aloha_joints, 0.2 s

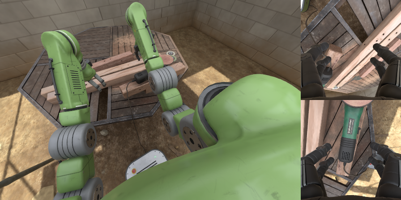R joints 6 33 73 16 96 162 -98, 613 -302 317, 4 -18 -98, -97 -24 0, 84, tips 19 -50 147, 18 50 147, -18 50 147, -18 -50 147. L joints -19 14 88 26 116 147 -11, 589 40 318, 28 -2 -96, 82 52 23, 96, tips 18 56 147, 18 -56 146, -18 -56 147, -18 56 147. Torso joints 689. Camera 94 -37 742, 47 -27 -84, -50 -87 0
[-0.334, 0.253, 1.527, 0.451, 2.031, 2.558, -0.192, 0.76, 0.018, 0.056, 0.147, 0.018, -0.056, 0.146, -0.018, -0.056, 0.147, -0.018, 0.056, 0.147, 0.112, 0.583, 1.267, 0.277, 1.677, 2.831, -1.715, 0.66, 0.019, -0.050, 0.147, 0.018, 0.050, 0.147, -0.018, 0.050, 0.147, -0.018, -0.050, 0.147, 0.689]

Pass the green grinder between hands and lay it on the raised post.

done
